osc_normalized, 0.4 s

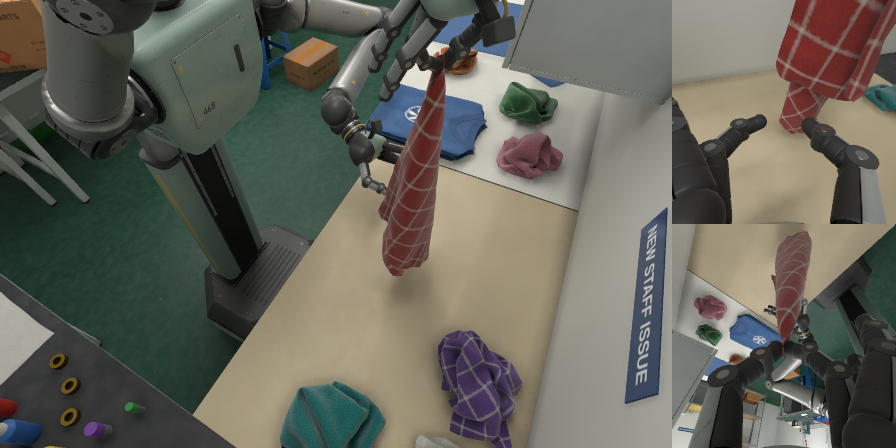R 587 -40 1349, -12 27 -96, -73 -68 -10, 0, tips 0 -9 143, 23 78 145, 0 6 144, -23 77 145. L 513 74 971, 86 -38 -34, -40 -91 -1, 36, tips 0 28 145, 23 -102 130, 0 -26 146, -23 -99 132. Base. Camera 689 -464 1592, -32 49 -81, 87 49 -4

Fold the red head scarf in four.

[0.000, -0.002, 0.000, 0.000, 0.000, 0.000, 1.00, 0.000, 0.000, 0.000, 0.000, 0.000, 0.000, 0.000, 0.000, 0.000, 0.000, 0.000, 0.000, -0.017, -0.261, -0.067, -0.007, -0.007, 0.094, 0.42, 0.000, 0.000, 0.000, 0.000, 0.000, 0.000, 0.000, 0.000, 0.000, 0.000, -0.005, -0.004, 0.000, 0.000, 0.000]
